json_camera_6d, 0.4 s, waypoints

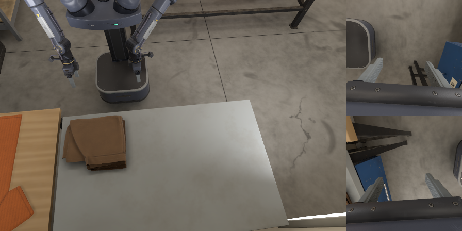R -579 -208 1366, 0 70 72, -9 -71 70, 88. L -214 -253 1407, -3 51 86, 16 85 -50, 88. Base. Camera 1998, 4 -44 -89
{"right": {"position": [-0.579, -0.208, 1.366], "rotation": [-0.996, 0.066, -0.062, -0.091, -0.713, 0.695], "gripper": 0.088}, "left": {"position": [-0.214, -0.253, 1.407], "rotation": [0.987, -0.118, 0.109, 0.157, 0.855, -0.495], "gripper": 0.088}, "base": [0.000, 0.000, 0.000]}

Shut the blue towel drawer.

{"done": true}
